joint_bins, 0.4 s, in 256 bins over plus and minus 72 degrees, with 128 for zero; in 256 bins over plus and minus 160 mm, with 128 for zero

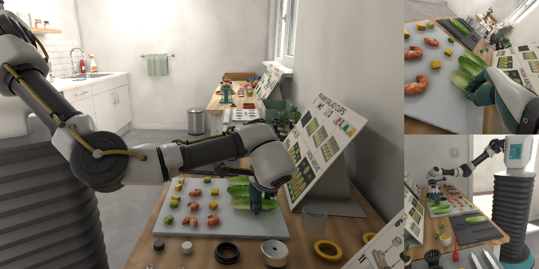R joints 25 45 68 80 -79 -67, 488 -459 30, 7 8 -99, 63 77 10, 0, tips 15 40 125, 24 53 126, 6 54 125, -9 40 58, -21 41 53. Torso joints 347. Base. Camera 60 -876 434, 51 80 -32, 84 -54 -2

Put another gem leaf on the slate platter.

121 133 152 130 129 148 1 128 128 128 128 128 128 128 128 128 128 130 127 128 128 128 128 128 128 128
